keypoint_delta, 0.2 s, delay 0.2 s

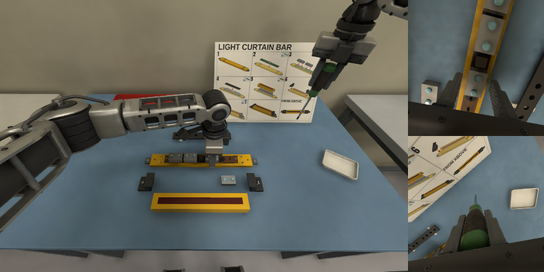R 341 243 422, 0 100 0, 89 0 -45, 29. L 26 438 295, 0 100 0, 0 0 100, 46. Base. Head -2 49. Camera 470, 0 75 66, 100 0 0

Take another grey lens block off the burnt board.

R500500500508499496491499504 L500501499500499467501499535 B500500500
